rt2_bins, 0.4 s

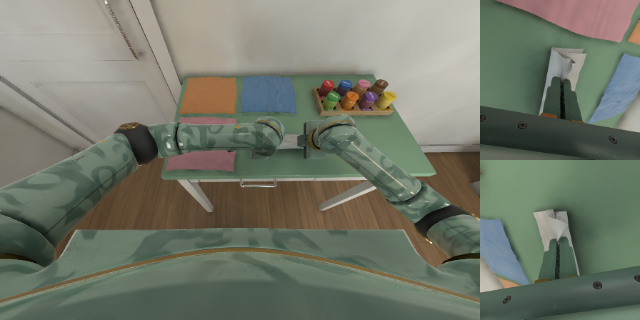R 456 -223 874, 49 0 -87, -87 -1 -49, 2. L 456 -56 873, 50 1 -87, 87 1 50, 3. Base. Head 0 62. Camera 131 0 1354, 47 0 -88, 0 -100 0

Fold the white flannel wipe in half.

0 105 128 115 127 118 129 251 105 127 114 128 117 127 251 128 128 128 128 128
